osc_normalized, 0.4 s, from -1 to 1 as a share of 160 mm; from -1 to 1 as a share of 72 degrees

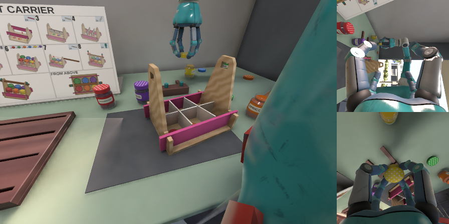R 375 -427 107, -2 0 -100, -88 47 2, 35, tips 0 -23 121, 27 0 122, 0 25 122, -21 0 121. L 388 -20 216, 18 -98 -1, 70 12 70, 91, tips 0 52 123, 52 0 123, 0 -52 123, -53 0 123. Base. Head -49 38. Camera 134 -65 184, 52 -60 -61, -75 -66 0

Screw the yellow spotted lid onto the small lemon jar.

[0.077, -0.184, -0.028, 0.004, -0.003, 0.648, 0.68, 0.000, 0.000, 0.000, 0.000, 0.000, 0.000, 0.000, 0.000, 0.000, 0.000, 0.000, 0.000, 0.000, 0.000, 0.000, 0.000, 0.000, 0.000, -0.45, 0.000, 0.000, 0.000, 0.000, 0.000, 0.000, 0.000, 0.000, 0.000, 0.000, 0.000, 0.000, 0.000, 0.000, 0.000, 0.000, 0.000]
